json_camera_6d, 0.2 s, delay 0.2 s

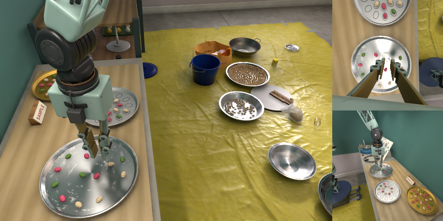R -194 113 723, 0 73 68, 99 8 -9, 22. Camera 658, 0 -73 -68
{"arm": {"position": [-0.194, 0.113, 0.723], "rotation": [0.123, -0.678, 0.725, 0.992, 0.085, -0.090], "gripper": 0.022}}

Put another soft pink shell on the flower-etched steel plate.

{"arm": {"position": [-0.202, 0.150, 0.699], "rotation": [0.360, -0.632, 0.686, 0.933, 0.243, -0.266], "gripper": 0.022}}
